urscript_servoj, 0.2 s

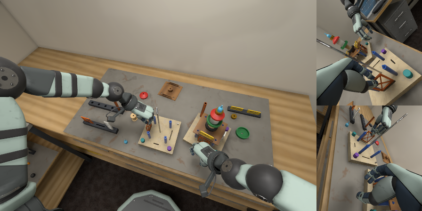R joints 130 55 45 139 35 13 -61, 390 -144 93, 0 0 -100, 71 71 0, 32, tips 13 17 105, 20 62 105, 5 62 105, -8 34 55. L joints 134 15 9 105 -27 -26 -77, 468 88 106, 1 -6 -100, -8 99 -6, 0, tips 13 -33 105, 14 -44 106, 6 -38 54, -8 -35 48. Torso joints 680. Base. Camera 219 -87 675, 50 23 -83, 32 -94 -7
servoj([2.2621, 0.9683, 0.7811, 2.4214, 0.6116, 0.2282, -1.0668]) # right
rq_move(154) # right
set_thumb([0.013, 0.017, 0.105]) # right
set_index([0.020, 0.062, 0.105]) # right
set_middle([0.005, 0.062, 0.105]) # right
set_ring([-0.008, 0.034, 0.055]) # right
servoj([2.3430, 0.2569, 0.1599, 1.8347, -0.4687, -0.4621, -1.3436]) # left
rq_move(255) # left
set_thumb([0.013, -0.033, 0.105]) # left
set_index([0.014, -0.044, 0.106]) # left
set_middle([0.006, -0.038, 0.054]) # left
set_ring([-0.008, -0.035, 0.048]) # left
set_torso([0.680])
set_base([0.000, 0.000, 0.0000])

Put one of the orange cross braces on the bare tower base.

set_index([0.020, 0.061, 0.105]) # right
servoj([2.3365, 0.2491, 0.1602, 1.8283, -0.4665, -0.4659, -1.3472]) # left
set_thumb([0.015, -0.041, 0.102]) # left
set_index([0.015, -0.036, 0.103]) # left
